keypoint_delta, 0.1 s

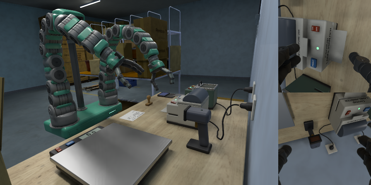R -25 115 706, 73 68 -8, 40 -32 86, 116, tips 0 -67 145, 12 66 147, -12 66 147. L 132 194 878, 31 88 -34, -75 45 48, 85, tips 0 51 145, 12 -50 146, -12 -50 146. Camera 398, -1 25 97, 100 5 0

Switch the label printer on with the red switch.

R500500500500500500500500500t500500500i500500500m500500500 L493480532509503516510496506t500500500i500500500m500500500
